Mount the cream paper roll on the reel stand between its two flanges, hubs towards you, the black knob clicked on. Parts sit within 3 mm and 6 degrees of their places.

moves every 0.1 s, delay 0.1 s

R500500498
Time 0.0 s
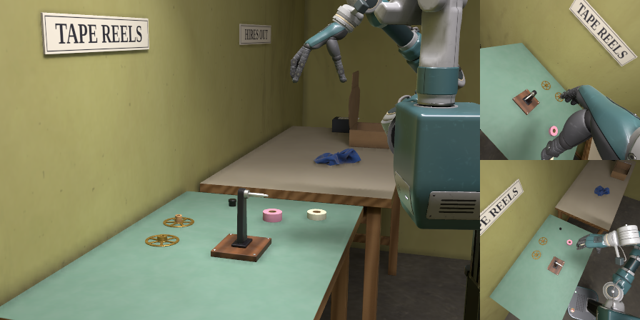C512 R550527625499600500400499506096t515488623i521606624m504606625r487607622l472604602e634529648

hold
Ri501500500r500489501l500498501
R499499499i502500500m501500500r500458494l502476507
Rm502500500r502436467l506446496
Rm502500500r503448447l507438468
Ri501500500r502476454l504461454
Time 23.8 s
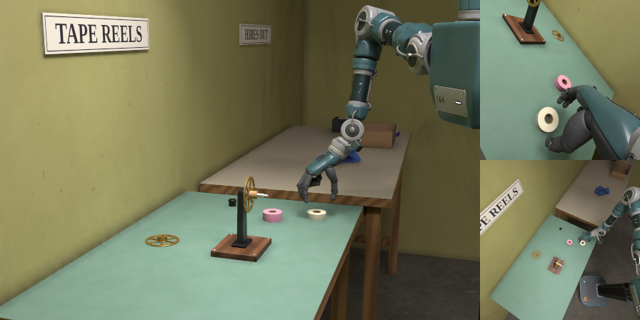C512 R559620683500600500401500488068t515505624i524588625m506588625r490540566l478539560e601494700

hold
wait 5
R498501497
R496504496
R496511496
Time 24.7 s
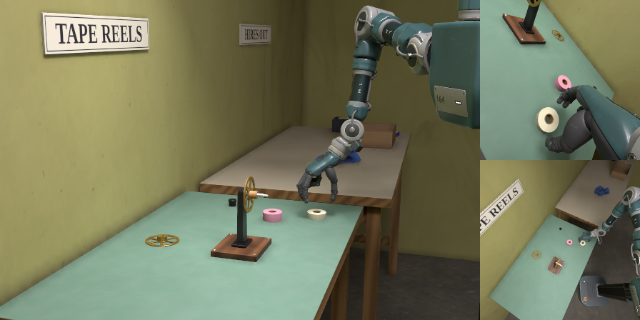C512 R559621683500600500401500488068t515505624i524588625m506588625r490540566l478539560e601494700

R497517497
R499520498
R499520498
R500515498
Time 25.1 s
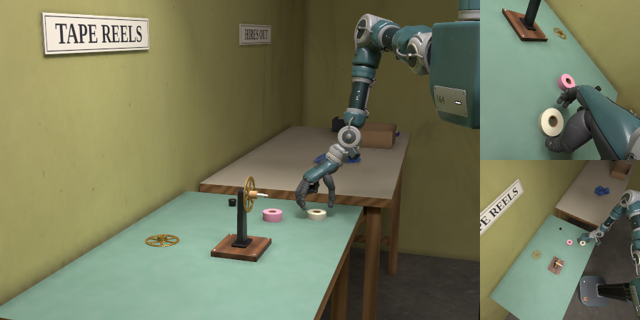C512 R557627682500600500401500488068t515505624i524588625m506588625r490540566l478539560e602501701

R500509498
R501504499
hold
hold
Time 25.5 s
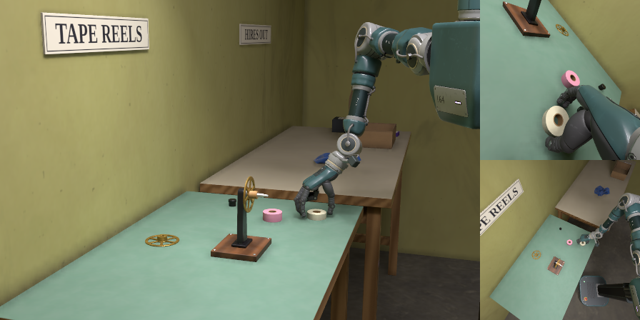C512 R557631682500600500401500488068t515505624i524588625m506588625r490540566l478539560e602506702

hold
Rt500506500i499495500m500495500
R501500499
Rt500506500i500495500m500495500
Rt500505500i500495500m500495500
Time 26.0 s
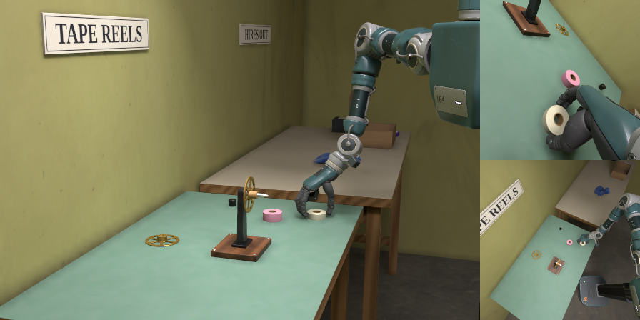C512 R557632682500600501401500488059t515510624i523584625m506584625r490540566l478539560e602506702

R501500498t500505500i500495500m500495500
R501499498i500495500m500495500
Rt500501500i500499500m500499500
R501498499t500507500i500498500m500497499r500500499l501500499
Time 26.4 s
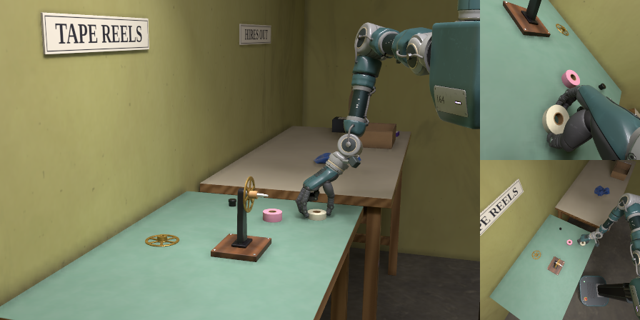C512 R557632682500600500401500488053t515512624i524580625m506580626r490540566l478539560e602506702

R500498499t501513499i499495500m500495499r500500497l501500497
R500497498t501517498i499493499m500493498
R499493498r500500497
R499488498t501517498i500491499m500491498r500500497l501501497
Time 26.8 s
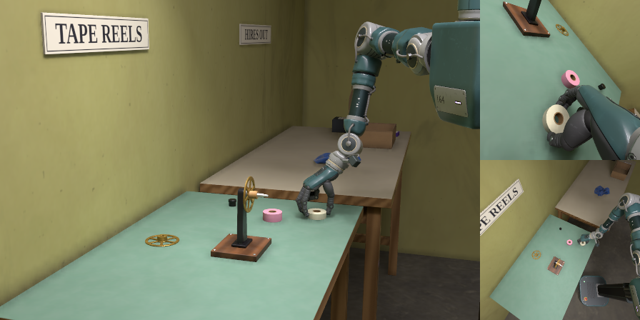C512 R557631682500600500401500488051t515514624i523580625m506580625r490540563l479539557e602505702

R495479497501498502500
R492473494504497504500r500500497
R486471490508494507500i499492499r500500497l500500498
R483474485511492509500
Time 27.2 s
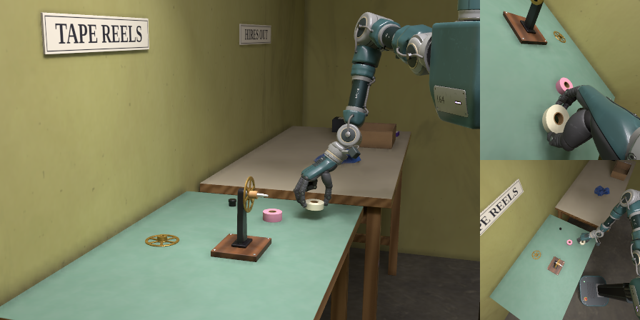C512 R555622681496600504401497485051t515514624i524579625m506580625r490540560l479540554e602498701

R481478482513490511500r500501497l500500498
R481482480514490511500
R481485478514490511500
R482488475513490511500r499501499l500501499
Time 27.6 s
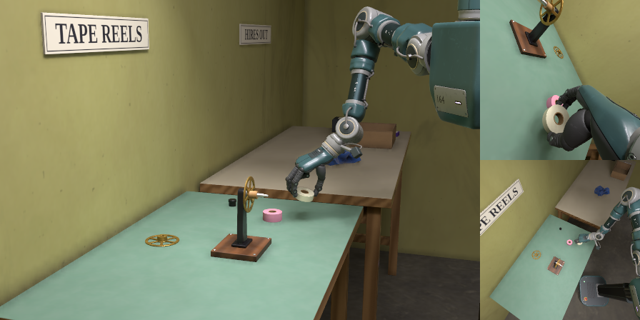C512 R546613675481596521405487470051t515514624i524579625m506580625r491541557l479540552e600495700

R484490473513490512500
R485491471514490512500
R486492470514490512500r500501499l500501499
R488493469513490511500
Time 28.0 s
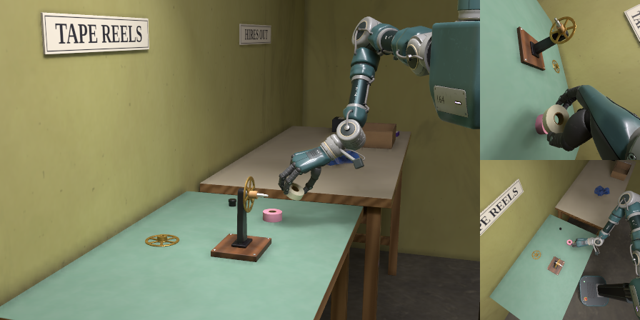C512 R539609665463586535413480455051t515514624i524579625m506580625r490542557l478541551e600502701

R489493467513490512500
R490493466514490512500
R492494465514490512500
R493495464514490511500
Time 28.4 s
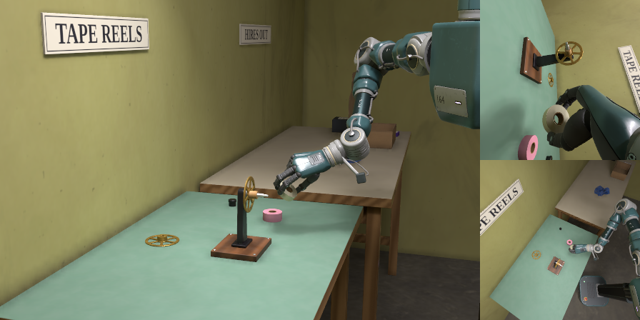C512 R533606653445571544423478440051t515514624i524579625m506580625r490542556l478542551e603517702

R494495463514490511500
R495495462514490512500
R496495462513490512500
R497496461513489511500
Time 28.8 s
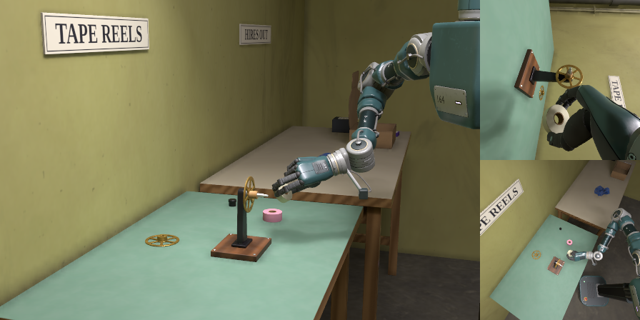C512 R530603640431554548434480428051t515514624i524579625m506580625r490542556l478542551e605536699

R498496462514489511500
R498496462514490512500
R499496462513490512500
R499496463513490511500
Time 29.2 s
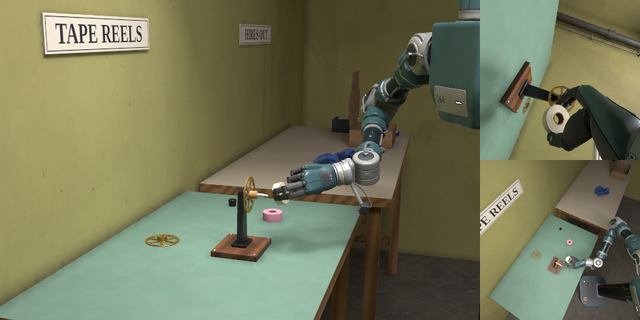C512 R528601623416530545449487415051t515514624i524579625m506580625r490542556l478542551e607552693

R499497466514490511500
R497497470513490511500
R496498476511491510500
R494498484509493508500
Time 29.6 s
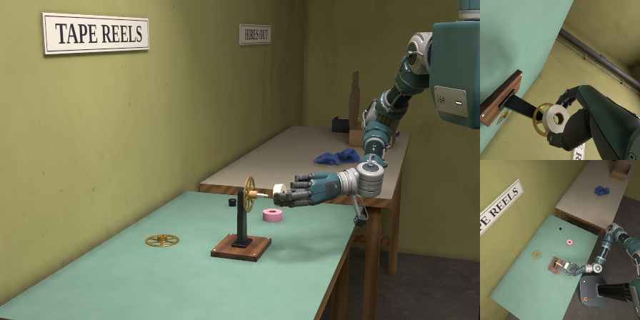C512 R526599609408509537463497407051t515514624i524579625m506580625r490542556l478542551e606562687

R493499491506495505500
R493499497504497503500
R496500499
hold
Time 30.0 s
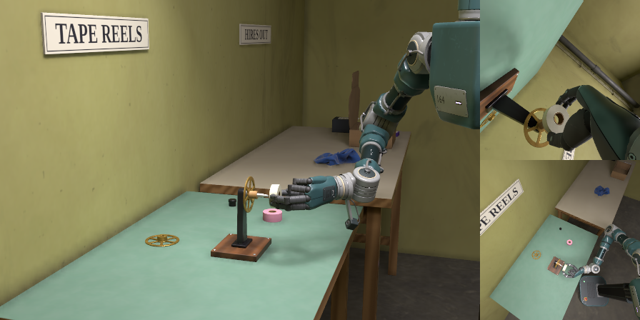C512 R523598606405500532468503405051t515514624i524579625m506580625r490542556l478542551e604564685

R501499499
hold
hold
R499500500
R497500501500501500500
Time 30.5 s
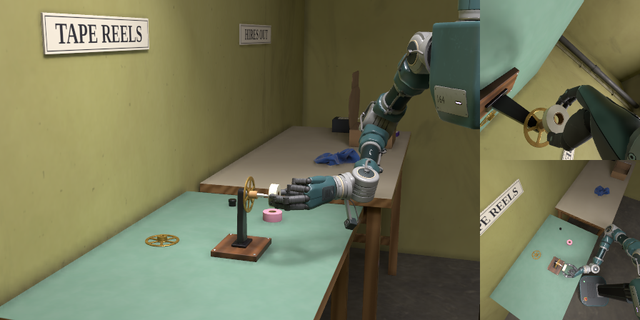C512 R523598606405500532468502405051t515514624i524579625m506580625r490542556l478542551e604564685

R493501503500502500500
R491501504500503500500
R488501505
R487500504
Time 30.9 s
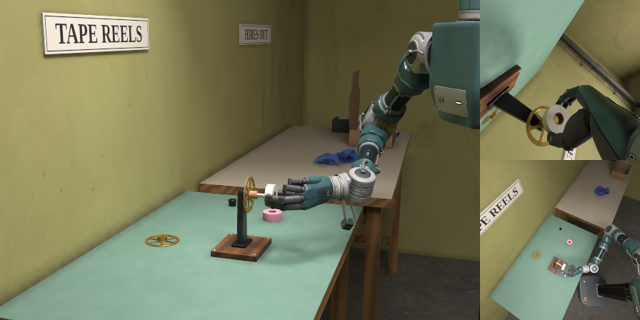C512 R520598608406500534466502406051t515514624i524579625m506580625r490542556l478542551e603564684

R488499504
R490499503
R492499502
R492500502
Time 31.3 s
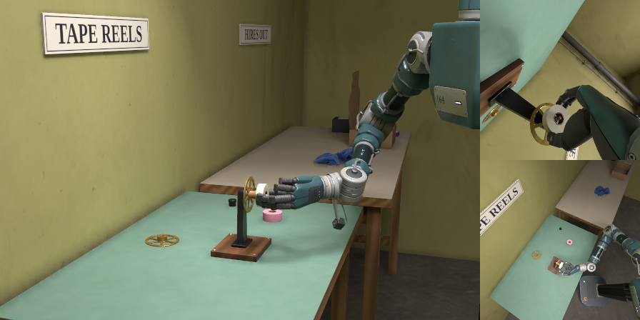C512 R515598610406500535465502406051t515514624i524579625m506580625r490542556l478542551e602564684

R491500502e493496501
R490500503
R492499502
R496499501
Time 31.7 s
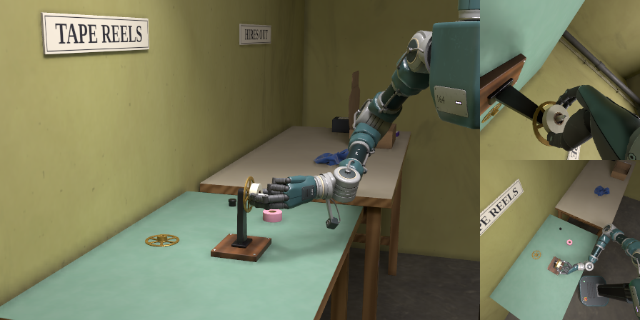C512 R511599611406500535465502406051t515514624i524579625m506580625r490542556l478542551e599563684

R499499500
hold
hold
Rt500509499i499496500m500496500
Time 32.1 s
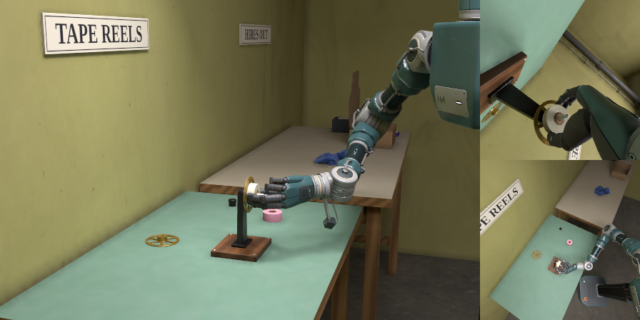C512 R510599612406500535465502406051t515514624i524579625m506580625r490542556l478542551e599563684

R498499500t500501500i500500501m500500501
R499499500t500499500i500501500m500501500
Rt500498500i500501500m500501500
R501500499t500498500i500502499m500502499
R503500498t500497500i500503500m500503500
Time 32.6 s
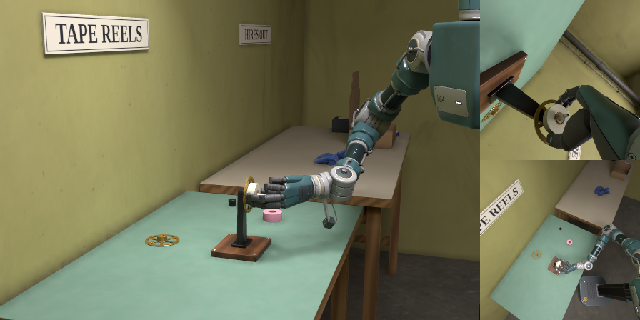C512 R510599612406500535465502406055t515511624i524581626m506582625r490542556l478542551e599563684

R507499497t500492500i500508500m500508500r500500503l500499503
R513499495t500492500i500508500m500508500r500499503
R522499492r500498507l501498506
R531498488499501500500r500500504l500499503
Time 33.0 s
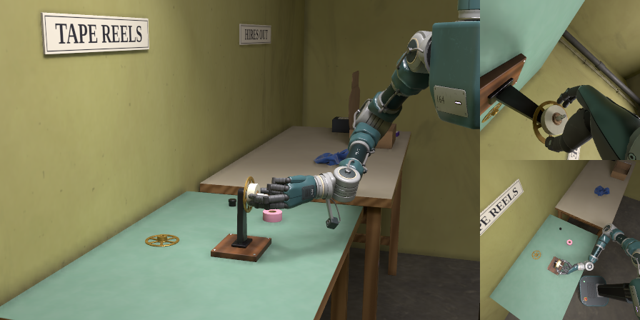C512 R513599611406500535465502406070t515504624i524589625m506589625r490542559l478541553e600563684

R534492483497503498500r500499503
R530485478494505496500r500500502l500500502
R515479477490507494500
R500477480487510493500r500500502
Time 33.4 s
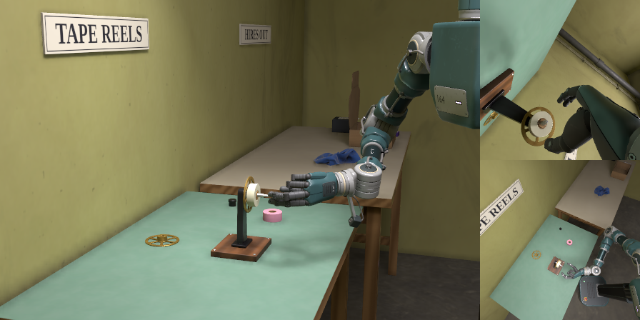C512 R525595604408506539461498408073t515502624i524590625m506591625r490541563l478539557e604567683

R487475484486511492500r500500502l501500502
R480477487486511492500r500500502e484516478
R475478490486510492500
R472481492486510492500
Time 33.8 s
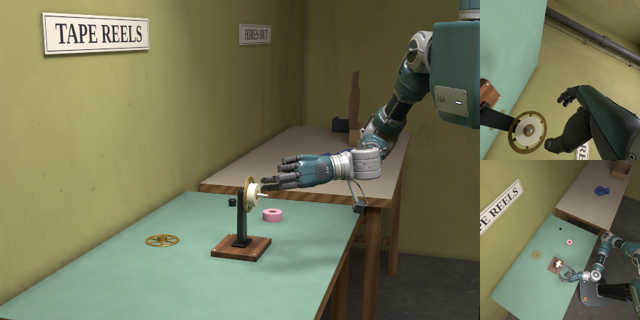C512 R520586598416525549447486417073t515502624i524590625m506591625r490541565l479539559e601575674

R469483495486511492500
R468486497486511492500
R466488500486511492500
R466491502486510492500
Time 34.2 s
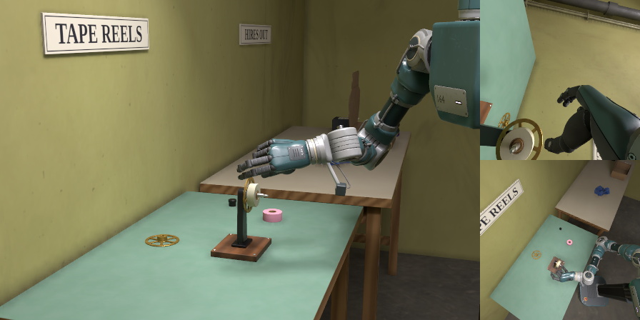C512 R507581597428544554433477430073t515502624i524590625m506591625r490541566l479539559e592580663

R465494505486510492500e477500483
R464497507485510492500e477498484
R463499510486511492500
R464502511486511492500
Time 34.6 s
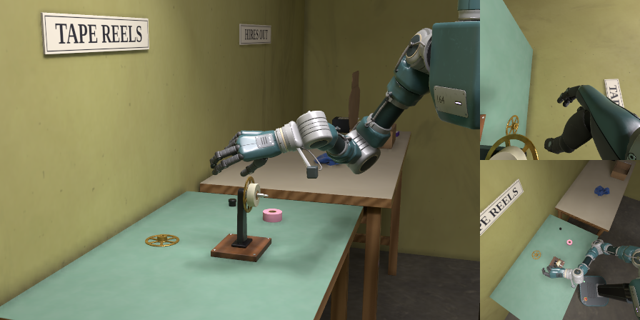C512 R492580600443563552421473446073t515502624i524590625m506591625r490541566l479539559e583580655

R464505513486511492500
R465508515486511492500
R465511517486510492500
R466514518485510492500
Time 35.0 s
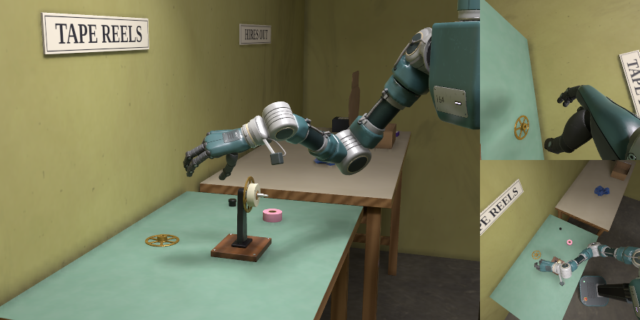C512 R478584606459579546410474465073t515502624i524590625m506591625r490541566l479539559e576579649

R466517520486511492500
R467520522486511492500
R468523523486510492500
R470525525486510493500
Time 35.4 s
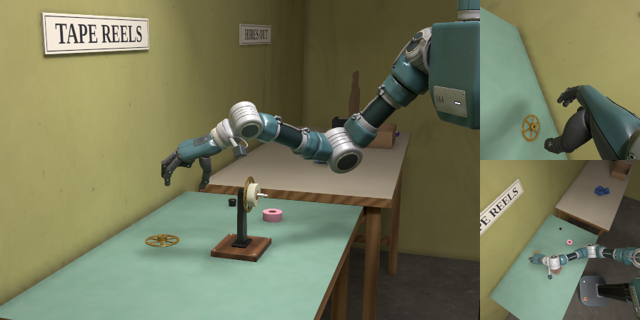C512 R464592614475591533403480483073t515502624i524590625m506591625r490541566l479539559e569577644

R472528525486511493500
R473532526486511493500
R476535525486511492500
R479535524487510492500
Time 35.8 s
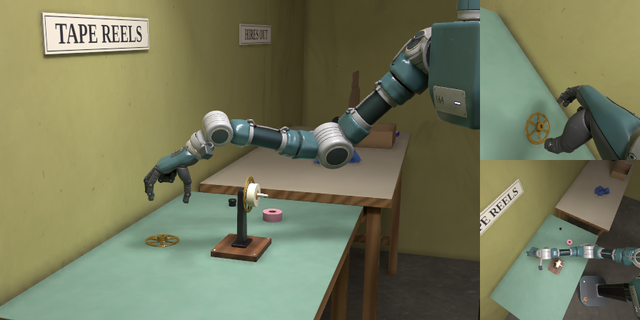C512 R453605624489598516401489502073t515502624i524590625m506591625r490541566l479539559e563573640

R484532520489509494500
R490527515491508495500
R496520508494505497500
R499512504
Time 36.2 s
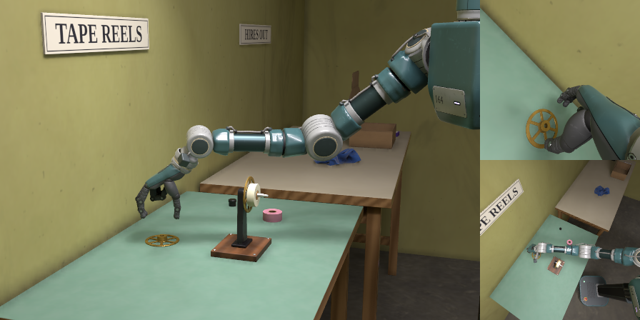C512 R447618631500600501401500515073t515502624i524590625m506591625r490541566l479539559e555567636

R501506501
hold
hold
hold
hold
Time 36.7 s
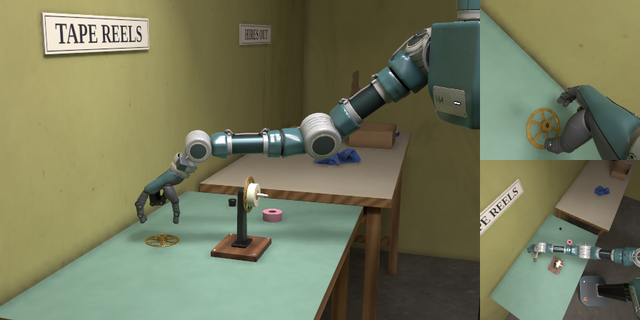C512 R447621631500600500401500515073t515502624i524590625m506591625r490541566l479539559e554566635

hold
R503498500
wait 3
R503501500t500503500i500497500m500497500
R505504500t500508500i500491500m500491500
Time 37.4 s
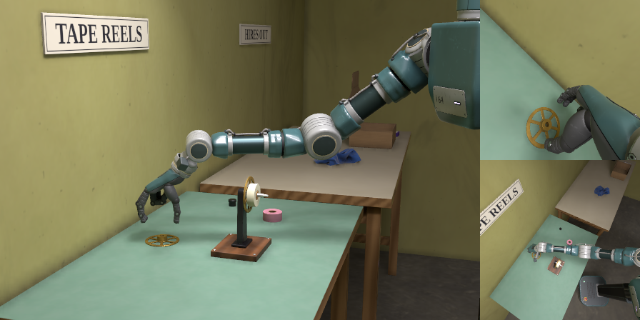C512 R447620632500600500401500515073t515502624i524590625m506591625r490541566l479539559e555566635

R505512500t500512500i500487500m500488500
R504517500t500512500i500488500m500488500
R504521499t500511500i500488500m500488500
R503520499t500510500i500495500m500495500
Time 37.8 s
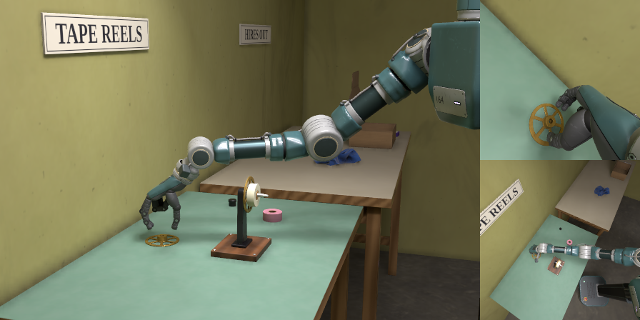C512 R449626632500600500401500515048t515514624i524577625m506578625r490541566l479539559e555567635

R502516499t500502500i500496500m500495500
R501509499t500503500
R502503499t500501500m500499500
Rt500507499i499496499m500497499r500500499l500500499
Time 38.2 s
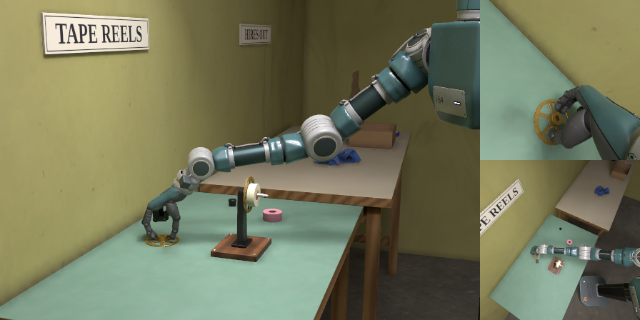C512 R449632632500600500401500515036t515520625i524572625m506572625r490541566l479539559e555567633

Rt500501500i500499500m500499500r500499500l500500501
Rt500506499i500497500m500496500r500500499l500500499
Rt500501500i500499500m500499500r500500501l500500501
R501499499t500504500i500496500m500496500
Ri500496500m500496500
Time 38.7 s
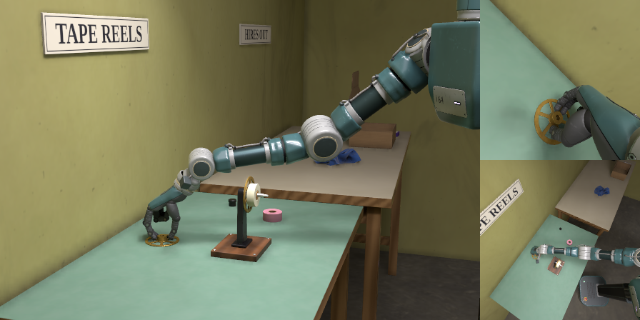C512 R449632632500600500401500515028t515526624i524569625m506569625r490540565l479539559e555567633

R501500499t500503500
Rt500503500i500496500m500496500
Rt500501500i500496500m500496500
R503499499t500499500i500496500m500496500
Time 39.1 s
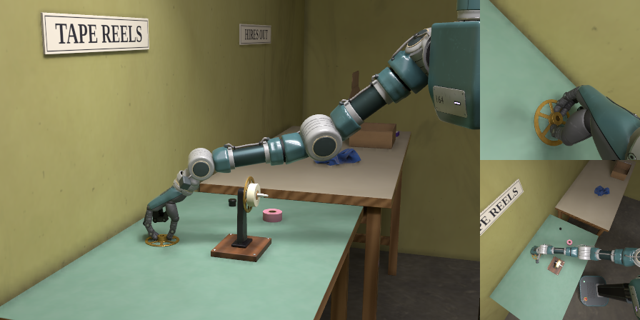C512 R449632632500600500401500515022t515528624i524565625m506565625r490541566l479539560e554566633

Ri500501500m500498500
Rt500507498i499498499m500499499r500500499l500500499
R502498500t501515496i499496498m500497498r500500497l500500497
R502496499t501519495i499492498m500494497l501500497
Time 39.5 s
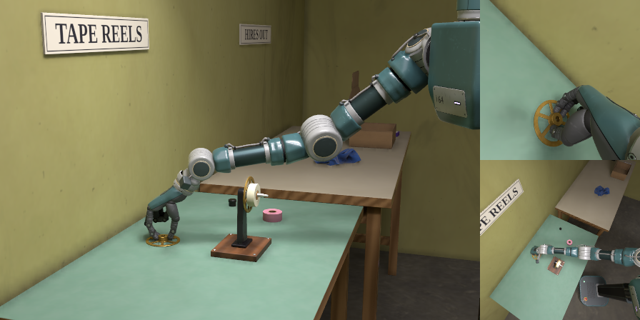C512 R449632632500600500401500515021t515527624i524563625m506562625r490541566l478539560e555567633

R502492498m500493497r500500497
R503486496t501510498i499494499m500495499r500500497l501501498
R506476490501499501500t501509498i499493498m500495498l501500498
R510468482503497502500r500500497l500500498
